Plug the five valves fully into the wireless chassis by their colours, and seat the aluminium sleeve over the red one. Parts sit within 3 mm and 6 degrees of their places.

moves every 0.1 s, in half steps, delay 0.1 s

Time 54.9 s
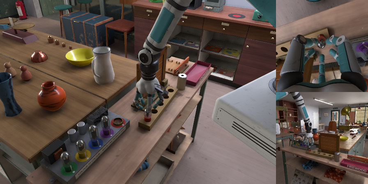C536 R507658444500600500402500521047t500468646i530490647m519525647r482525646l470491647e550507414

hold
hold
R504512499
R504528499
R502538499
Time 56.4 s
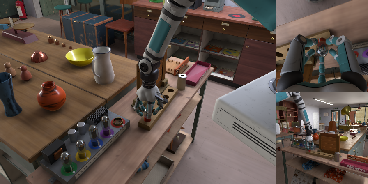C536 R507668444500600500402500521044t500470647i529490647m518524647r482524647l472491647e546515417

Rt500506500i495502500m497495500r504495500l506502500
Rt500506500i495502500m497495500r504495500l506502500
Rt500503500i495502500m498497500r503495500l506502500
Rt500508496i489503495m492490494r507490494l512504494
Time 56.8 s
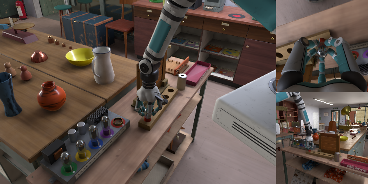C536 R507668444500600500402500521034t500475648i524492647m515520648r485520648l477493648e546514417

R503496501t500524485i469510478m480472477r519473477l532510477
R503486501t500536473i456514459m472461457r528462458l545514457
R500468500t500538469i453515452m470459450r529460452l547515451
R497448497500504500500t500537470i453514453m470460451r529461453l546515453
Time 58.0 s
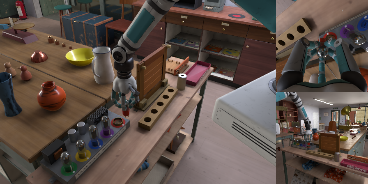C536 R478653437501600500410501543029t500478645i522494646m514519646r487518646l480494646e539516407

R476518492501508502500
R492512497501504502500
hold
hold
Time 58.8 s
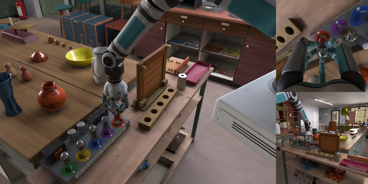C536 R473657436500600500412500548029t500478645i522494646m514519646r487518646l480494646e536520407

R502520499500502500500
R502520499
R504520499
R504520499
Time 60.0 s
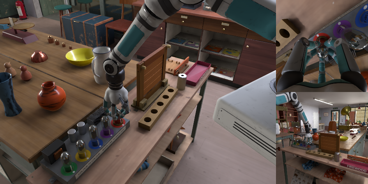C536 R473664436499600500413499549029t500478645i522493645m514518646r487518646l480494645e534525408

R502498499
R504494499
R504494499
hold
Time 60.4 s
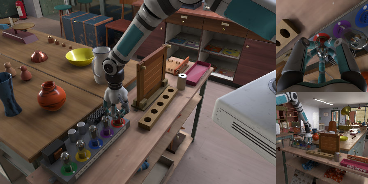C536 R473664436500600500413500549029t500478645i522494646m514518646r487518646l480494645e534524408

hold
R502498499t500521488i471509482m481475481r518476481l528509481
R502502499t500499500i499500500m500499500r500499500l501500500
Ri499500500m500500501r500500501l500500501
Ri500500499m500500499r500500499l500500499
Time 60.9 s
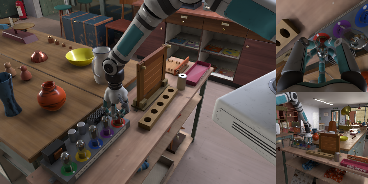C536 R472664436500600500413500549033t500475646i524493647m516520647r486519647l478493647e534524408

Rt500500499i500500499m500500499r500500499l500500499
R504504499m500500499r500500499
Rt500496500i503499500m502503500r498504500l496499500
R504498499t500490501i508497500m505508500r494508500l490497500
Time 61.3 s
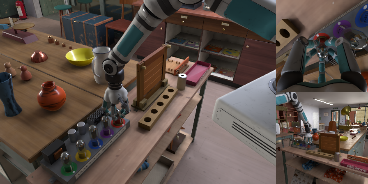C536 R472664436500600500413500549035t500475645i525492646m516520647r485520646l477493646e534525408

R504484499t500487501i512496500m507511500r492511500l485495500
R502464499t500490500l488496500
R503442501t500495500l494498500
R511432502
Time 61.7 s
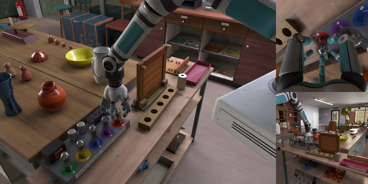C536 R473660436500600500413500549060t500461646i536489646m523531647r478531646l463488646e535522407

R552446512
R595472525
R617490536
R619496542
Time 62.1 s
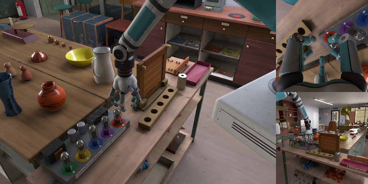C536 R489650441500600500413500549063t500461646i537488646m523532647r477532646l463488646e545508409

R617500547
R613500553
R609502561
R605502567
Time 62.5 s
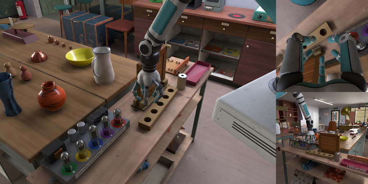C536 R513651452500600500413500549063t500461646i537488646m523532647r477532646l463488646e556503416

R600504575
R596504581
R591506585
R585506592
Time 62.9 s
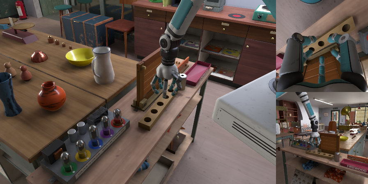C536 R531652467500600500413500549063t500461646i537488646m523532647r477532646l463488646e564502424

R576506597
R569506602
R562508607
R558508611
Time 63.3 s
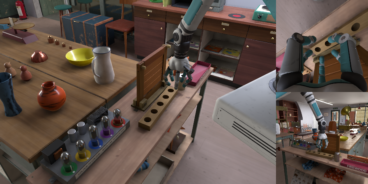C536 R547654488500600500413500549063t500461646i537488646m523532647r477532646l463488646e573507435

R550510614
R543512612
R534512598
R525512581
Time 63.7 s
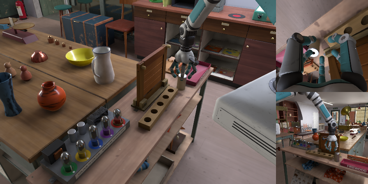C536 R557656512500600499413500549063t500461646i537488646m523532647r477532646l463488646e580517446

R515512556
R510512537
R504508516
R501502504
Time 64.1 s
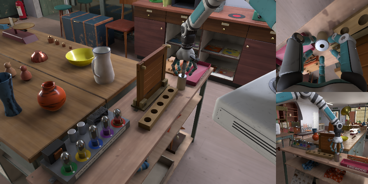C536 R560659523500600500413500549063t500461646i537488646m523532647r477532646l463488646e583528452

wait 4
R499498498
hold
hold
hold
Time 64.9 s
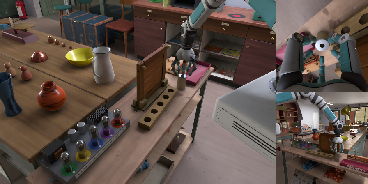C536 R560659523500600500413500549063t500461646i537488646m523532647r477532646l463488646e583527452

R501510497
R501522497
R501530497
R501528497
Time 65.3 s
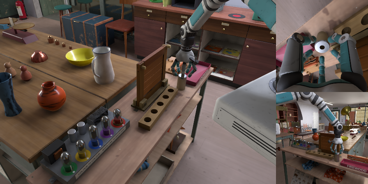C536 R560664523500600500413500549063t500461646i537488646m523532647r477532646l463488646e582530453

R501520497
R500512500
R500504500
hold
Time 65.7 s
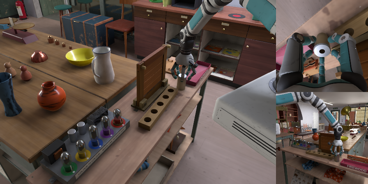C536 R560667523500600500413500549063t500461646i537488646m523532647r477532646l463488646e582533454

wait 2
R502500499t500503500i498500500m498497500r501498500l502501500
R502502499t500504500i496501500m497496500r502497500l504501500
Rt500504500m497496500
Rt500504500i497501500m497496500r502497500l504501500
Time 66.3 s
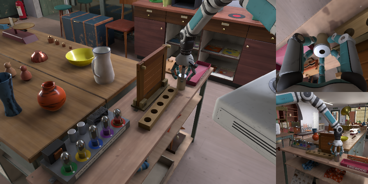C536 R560668523500600500413500549057t500464646i535489646m521529647r478530646l465489646e582533454

Rt500504500i497501500m497496500r502497500l504501500
Rt500504500i497501500m497496500r502497500
Rt500499500i497501501m500500499r502497501l504501501
Ri496501501r502497501l499500501
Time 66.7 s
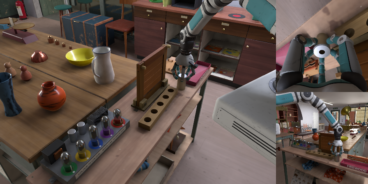C536 R560667523500600500413500549051t500466647i532490647m520527647r480527647l469490647e582533454

Rt500502500i499500500m498497499r501500500l501500500
R501496497t500518493i478507489m485479489r513482489l522507489
R501486497t500532482i460513472m474465472r525467472l541513472
R500470496t500540472i452516457m469458456r530459457l549516457
R498454484t500538473i453515459r530460459l548516458
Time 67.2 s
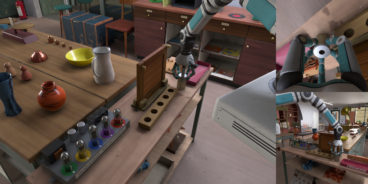C536 R560666523500600500413500549045t500469646i529490646m518525646r481525646l471490646e582531453

R493444464t500537474l547515459
R484440436t500537475i454515461
R477440412r530460459
R471442402
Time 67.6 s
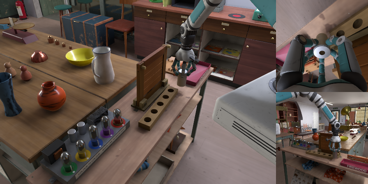C536 R557655513500600500413500549045t500470645i529491645m518525646r481525645l471491645e581516445

R466446400
R461452399
R455454399
R449456402
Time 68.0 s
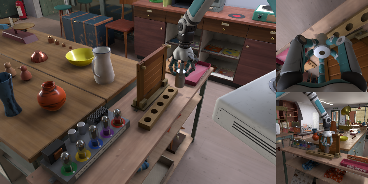C536 R549644492500600501413500549045t500470645i529491645m518525646r481525645l471491645e577501431

R444458406
R440460410
R434462412
R427464417
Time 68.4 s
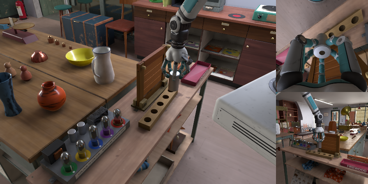C536 R538636475500600501413500549045t500470645i529491645m518525646r481525645l471491645e574494421

R422466421
R418470426
R413472431m469458456r531461459l547516460
R407476437
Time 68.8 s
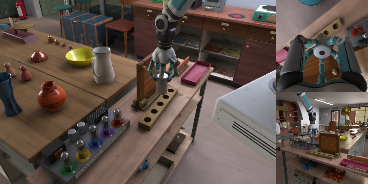C536 R521629457501600501413500549045t500470645i529491645m518525646r481525645l471491645e569490410

R402480441
R400486446
R398490451
R394500459
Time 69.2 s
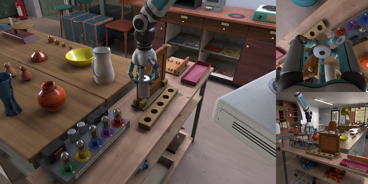C536 R497625443501600500413500549045t500470645i529491645m519525646r482525645l471492645e558493403

R396512465
R415528473i454514462m468459455l547515460
R439538481
R467538491
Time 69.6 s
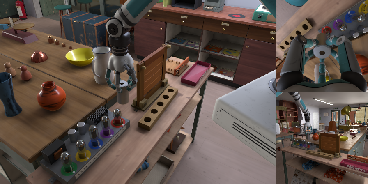C536 R476629437501600500413501549045t500470645i529491645m518525646r482525645l471491645e546503402

R486530497
R497516499
hold
hold
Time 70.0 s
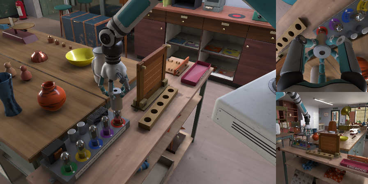C536 R472635436500600500413500549045t500470645i529491645m518525646r482525645l471491645e544507403

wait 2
R504498500
hold
R504496500
R504496500
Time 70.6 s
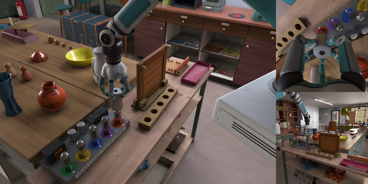C536 R473635436500600500413500549045t500470645i529491645m518525646r482525645l471491645e544507403

Ri454515462m467459454r531461459
hold
R502508499
R502524499
R502546499
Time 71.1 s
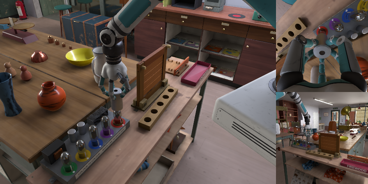C536 R473637436500600500413500549045t500470645i529491645m518525646r482525645l471491645e543508404

R502564499
R504570499
R504560499
R502542499
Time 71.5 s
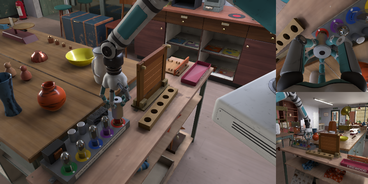C536 R473649436500600500413500549045t500470645i529491645m518525646r482525645l471491645e539514405

R502524499
R502514499
R504514499
R504518499i455515464r532461459
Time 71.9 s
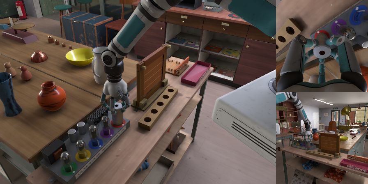C536 R472656436500600500413500549045t500470645i529491645m518525645r482525645l471491645e536519406

R506522500
R506522500
R508522499i454514460m470458458r529460459l547514459
R506526500
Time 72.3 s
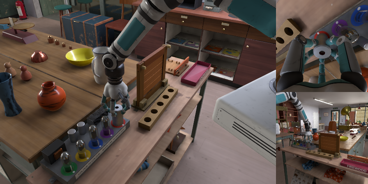C536 R473658436499600500413499549045t500470645i529491645m518525645r482525645l471491645e536520407

hold
hold
R506514500t500529483i462512474m474466472r524467473l539512473
R504504500t500511496i485505494m490486494r510487494l515505494
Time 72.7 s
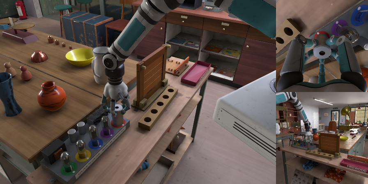C536 R473658436499600500413499549045t500470645i529491645m519524645r481525645l471491645e536521407

R503502501t500499500i499500500m500499500r500499500l501500500
Ri499500500m500501500r500501500l501500500
Ri500501500l500501500
Rt500501499m499500499r500500499l500501499
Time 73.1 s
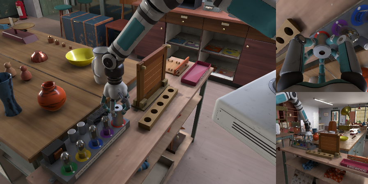C536 R473658436500600500413500549050t500467646i531490646m521526646r480526646l469490646e536521407

Rt500498499i501500499m501501499r499501499l498500499
Rt500495500i504499500m503505500r497504500l495498500
R506498498t500493501i506498500m503506500r497506501l493498501
R507494497t500495501i505498501r498504501l495498501
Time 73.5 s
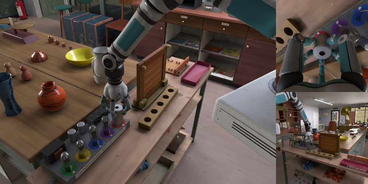C536 R473658436500600500413500549056t500464645i534489646m522529646r479529645l466489645e536521407

R506470498t500498501m500502501r499502501l498499501
R506444498i501500501
R511424496
R521418492
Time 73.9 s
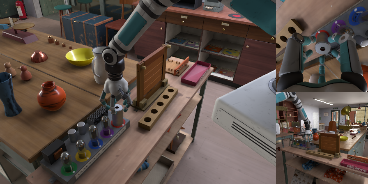C536 R474651436500600500413500549063t500461646i538488647m523532647r477532646l463488647e538516406

R529426487
R533440485
R529458487
R521472492
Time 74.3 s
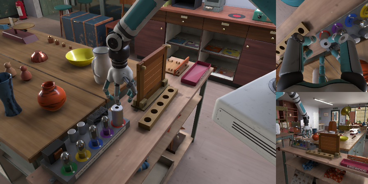C536 R480636433500600500413500549063t500461646i538488647m523532647r477532646l463488647e547502401

R511488496
R506496498
hold
hold
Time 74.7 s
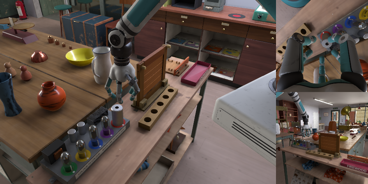C536 R481634432500600500413500549063t500461646i538488647m523532647r477532646l463488647e548501401

hold
hold
hold
hold
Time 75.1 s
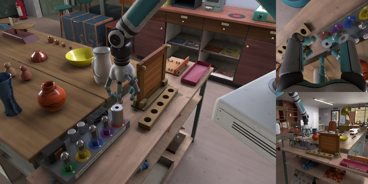C536 R481634432500600500413500549063t500461646i538488647m523532647r477532646l463488647e548501401

hold
hold
hold
hold
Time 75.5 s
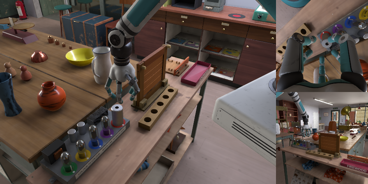C536 R481634432500600500413500549063t500461646i538488647m523532647r477532646l463488647e548501401

done
